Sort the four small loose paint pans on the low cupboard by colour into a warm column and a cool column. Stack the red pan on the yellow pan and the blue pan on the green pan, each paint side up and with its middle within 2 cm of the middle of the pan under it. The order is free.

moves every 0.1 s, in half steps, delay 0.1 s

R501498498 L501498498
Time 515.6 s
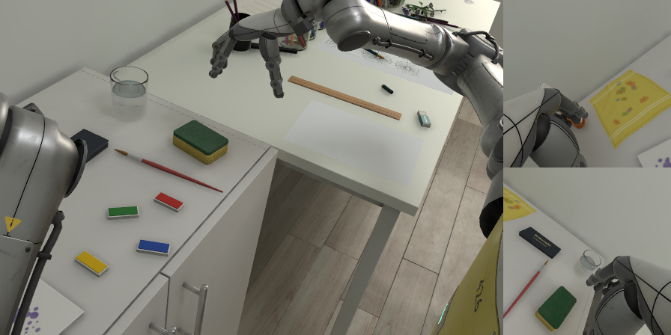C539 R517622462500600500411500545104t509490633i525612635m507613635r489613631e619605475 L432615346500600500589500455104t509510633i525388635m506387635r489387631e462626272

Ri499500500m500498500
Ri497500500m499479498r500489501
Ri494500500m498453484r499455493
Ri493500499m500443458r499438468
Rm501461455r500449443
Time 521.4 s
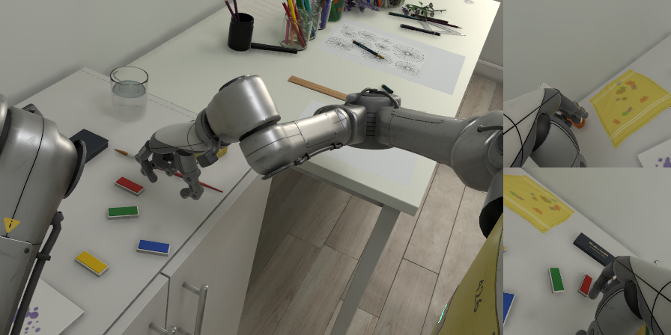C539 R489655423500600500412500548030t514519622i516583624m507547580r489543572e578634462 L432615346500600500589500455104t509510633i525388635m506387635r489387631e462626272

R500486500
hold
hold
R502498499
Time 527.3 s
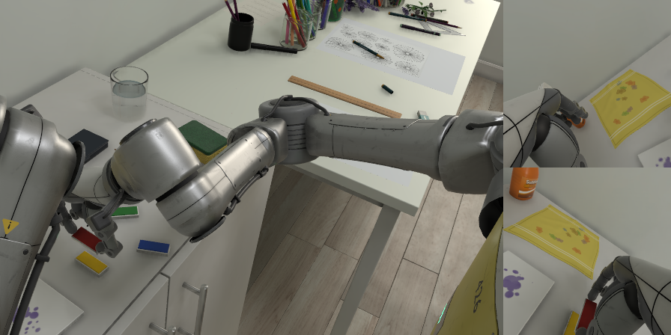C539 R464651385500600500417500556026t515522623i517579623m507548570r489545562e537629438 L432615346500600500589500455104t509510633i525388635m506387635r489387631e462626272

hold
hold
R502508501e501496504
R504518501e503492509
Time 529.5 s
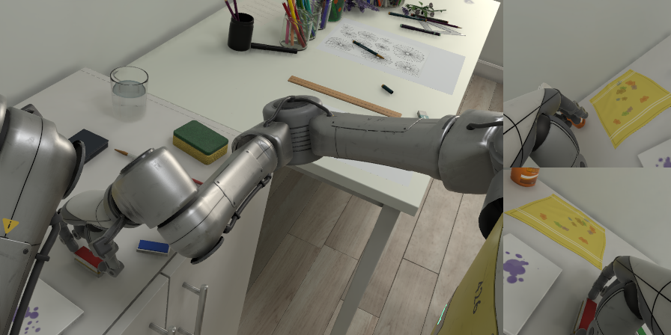C539 R464663386500600500417500556029t515519622i517581623m507548570r489545562e540630440 L432615346500600500589500455104t509510633i525388635m506387635r489387631e462626272

Rt500499500
Rm500500501
Rm500499505r500499504
Rm500500506r500499506
R502492499i499500500m500500506r500499506
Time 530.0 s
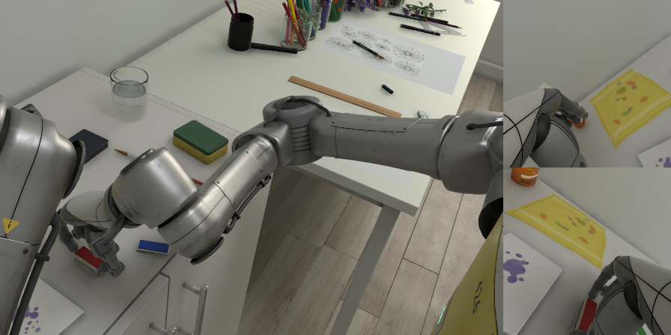C539 R464663386500600500417500556031t514518622i517582623m507547574r489544566e540630440 L432615346500600500589500455104t509510633i525388635m506387635r489387631e462626272

R502486499m500500505r500500505
R506474502502496501500m500499504
R511462505502490501500
R526456512500482500500
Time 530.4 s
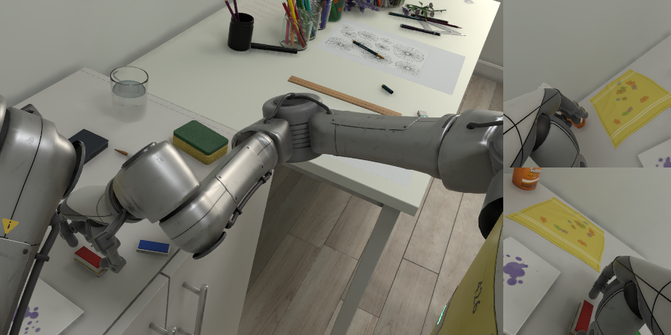C539 R464659386500600501416500554030t514518622i516583623m507547579r489544571e539629440 L432615346500600500589500455104t509510633i525388635m506387635r489387631e462626272

R544460519500472500500
R560472528500466500500
R567482533498464499500
R566492532499464498500e577484565
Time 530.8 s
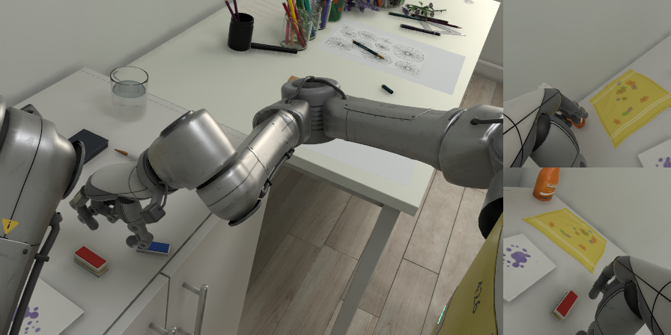C539 R474652390499600501407499536030t514518622i516583623m507547580r489544571e546625449 L432615346500600500589500455104t509510633i525388635m506387635r489387631e462626272

R560498528501464498500e577482558
R548500523500470500500
R533498514498478499500
R517498507498488499500
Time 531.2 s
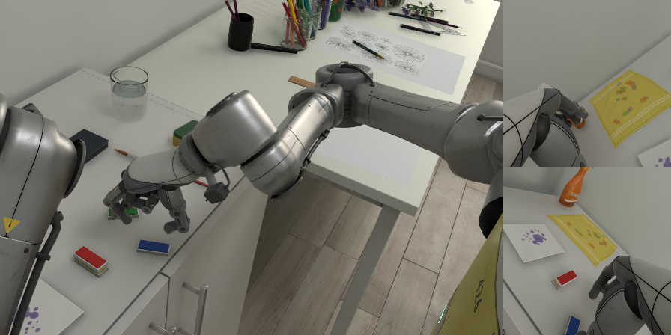C539 R485652396499600501401499514030t514518622i516583623m507547580r489544571e562622461 L432615346500600500589500455104t509510633i525388635m506387635r489387631e462626272

hold
R502500501
hold
hold
R502506499
